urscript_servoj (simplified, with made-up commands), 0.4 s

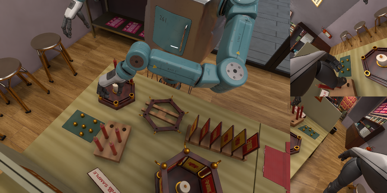R joints 19 104 -24 133 63 -47 53, 400 -380 1035, 0 0 -100, 100 0 0, 96, tips 15 -12 123, 24 105 124, 6 106 125. L joints 73 25 -67 92 59 -67 18, 544 34 997, -1 0 -100, -73 69 1, 27, tips 15 -26 125, 24 -68 125, 7 -68 125. Torso joints 342. Base. Camera 762 377 1500, -47 -38 -80, -66 75 3
right: servoj([0.3398, 1.8183, -0.4213, 2.3183, 1.1048, -0.8169, 0.9329])
right: rq_move(0)
right: set_thumb([0.015, -0.012, 0.123])
right: set_index([0.024, 0.105, 0.124])
right: set_middle([0.006, 0.106, 0.125])
left: servoj([1.2758, 0.4340, -1.1762, 1.6035, 1.0279, -1.1751, 0.3198])
left: rq_move(182)
left: set_thumb([0.015, -0.026, 0.125])
left: set_index([0.024, -0.068, 0.125])
left: set_middle([0.007, -0.068, 0.125])
set_torso([0.342])
set_base([0.000, 0.000, 0.0000])

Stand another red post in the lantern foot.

left: servoj([1.3219, 0.3418, -1.1365, 1.2007, 1.0437, -1.0843, 0.1641])
left: set_index([0.024, -0.069, 0.126])
